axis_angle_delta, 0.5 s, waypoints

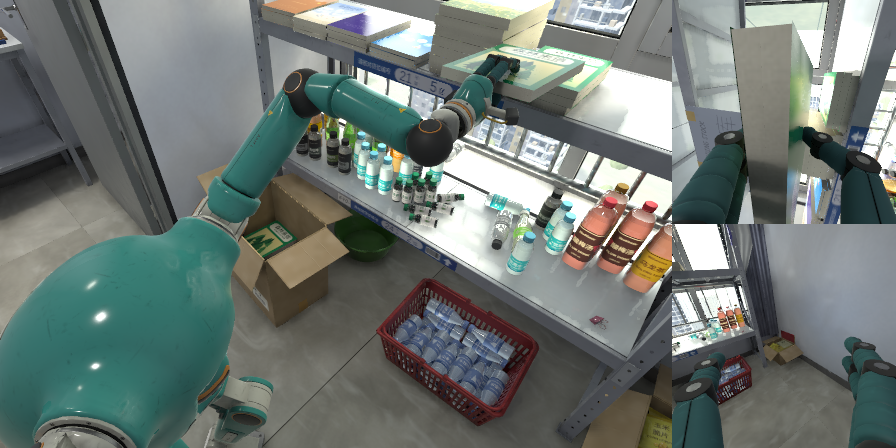R 331 -386 794, 91 41 -7, 40 -91 -9, 126, tips 0 -75 146, 12 74 147, -12 74 147. L 609 426 1231, 54 82 20, 12 16 -98, 14, tips 0 27 145, 12 -5 146, -12 -4 146. Base. Camera 430 -320 1511, -12 72 -68, 99 17 0

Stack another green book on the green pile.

right position: 0.0 0.0 0.0
left position: 9.8 14.4 -3.7; rotation: 0.89 -0.46 -0.02 3.6; gripper: 0.0; thumb: 0.0 -2.8 -1.0; index: 0.0 2.1 -1.2; middle: 0.0 2.3 -1.4
